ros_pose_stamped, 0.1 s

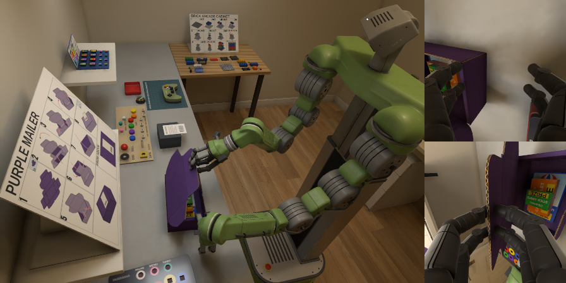R 593 -24 1021, 78 -2 -62, -62 1 -78, 0, tips 19 -9 146, 18 4 145, -18 3 145, -18 -10 146. L 578 158 843, -1 -42 -91, 2 91 -42, 96, tips 18 55 147, 18 -56 147, -18 -57 146, -18 55 147. Base. Camera 752 622 1767, -23 -70 -68, -97 22 11
right_pose: {position: {x: 0.5930, y: -0.0244, z: 1.0211}, orientation: {x: -0.630, y: 0.643, z: -0.311, w: 0.305}}
right_gripper: {position: 0.0000}
right_thumb: {thumb_x: 0.0187, thumb_y: -0.0089, thumb_z: 0.1458}
right_index: {index_x: 0.0184, index_y: 0.0040, index_z: 0.1445}
right_middle: {middle_x: -0.0184, middle_y: 0.0032, middle_z: 0.1449}
right_ring: {ring_x: -0.0184, ring_y: -0.0098, ring_z: 0.1463}
left_pose: {position: {x: 0.5777, y: 0.1582, z: 0.8433}, orientation: {x: -0.012, y: -0.977, z: 0.215, w: 0.000}}
left_gripper: {position: 0.0956}
left_thumb: {thumb_x: 0.0181, thumb_y: 0.0555, thumb_z: 0.1466}
left_index: {index_x: 0.0184, index_y: -0.0562, index_z: 0.1465}
left_middle: {middle_x: -0.0184, middle_y: -0.0567, middle_z: 0.1465}
left_ring: {ring_x: -0.0184, ring_y: 0.0552, ring_z: 0.1467}
base: {forward: 0.0000, left: 0.0000, turn_left: 0.000}

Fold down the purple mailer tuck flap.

right_pose: {position: {x: 0.5823, y: -0.0238, z: 1.0095}, orientation: {x: -0.604, y: 0.615, z: -0.363, w: 0.354}}
right_thumb: {thumb_x: 0.0186, thumb_y: 0.0119, thumb_z: 0.1346}
right_index: {index_x: 0.0184, index_y: -0.0220, index_z: 0.1275}
right_middle: {middle_x: -0.0184, middle_y: -0.0236, middle_z: 0.1271}
right_ring: {ring_x: -0.0184, ring_y: 0.0213, ring_z: 0.1277}
left_pose: {position: {x: 0.5771, y: 0.1586, z: 0.8396}, orientation: {x: -0.011, y: -0.978, z: 0.209, w: 0.001}}
left_gripper: {position: 0.0807}
left_thumb: {thumb_x: 0.0182, thumb_y: 0.0549, thumb_z: 0.1465}
left_index: {index_x: 0.0184, index_y: -0.0526, index_z: 0.1473}
left_middle: {middle_x: -0.0184, middle_y: -0.0525, middle_z: 0.1472}
left_ring: {ring_x: -0.0184, ring_y: 0.0549, ring_z: 0.1464}
base: {forward: -0.0001, left: 0.0002, turn_left: 0.000}
